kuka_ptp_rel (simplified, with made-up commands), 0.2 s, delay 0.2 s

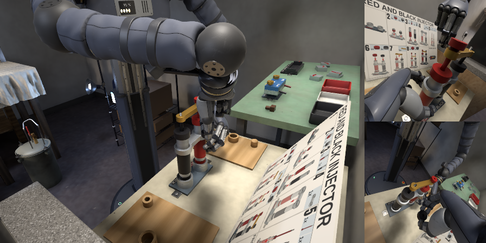R joints 71 5 -77 45 104 -95 -107, 541 -8 222, 0 0 -100, -83 56 0, 20, tips 14 29 124, 24 64 126, 6 64 125, -10 43 56, -22 42 51. L joints 8 42 -55 104 -5 -15 106, 426 48 105, 7 -82 -57, -100 -9 0, 52, tips 15 -13 124, 24 -80 125, 6 -80 125, -10 -40 66, -21 -39 60. Torso joints 838. Base. Camera 883 -253 475, -78 41 -47, 49 87 -6

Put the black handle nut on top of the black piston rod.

R: PTP_REL {A1 3.36, A2 -1.64, A3 -5.92, A4 2.35, A5 2.38, A6 -4.44, A7 -8.97}
R: GRIP(4.7)
L: PTP_REL {A1 0.01, A2 0.05, A3 0.01, A4 0.03, A5 0.03, A6 0.03, A7 0.02}
L: GRIP(51.8)
